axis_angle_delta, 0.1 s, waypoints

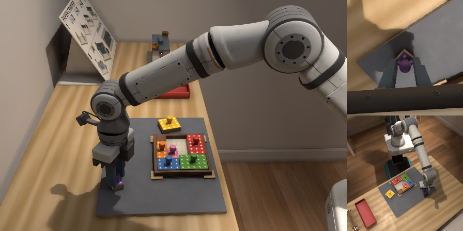R 703 74 42, 0 0 -100, -14 -99 0, 27. Camera 428 635 639, 20 -81 -55, -96 -26 4

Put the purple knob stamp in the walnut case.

position: 0.0 0.0 0.0; rotation: -0.02 -0.06 -1.00 0.5; gripper: 0.1
